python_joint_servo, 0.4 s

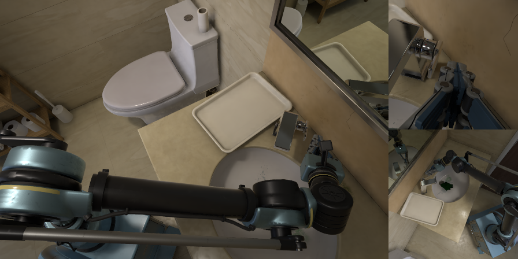R joints 73 27 113 56 75 100, 691 -703 943, 84 -1 -55, -1 -100 0, 0. Camera 336 -518 1603, 41 24 -88, 32 -94 -11
arm.servo_j([1.266, 0.478, 1.977, 0.982, 1.308, 1.741])
arm.gripper.move(0.000)

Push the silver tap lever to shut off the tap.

arm.servo_j([1.325, 0.448, 1.925, 0.990, 1.357, 1.707])
